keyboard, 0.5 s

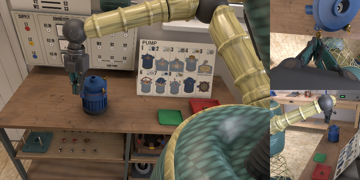R -195 503 631, -3 99 -13, 98 0 -21, 2. Base. Camera 693, 5 62 79, 100 -7 0

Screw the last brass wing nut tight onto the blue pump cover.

> a4 f5 w11 x2
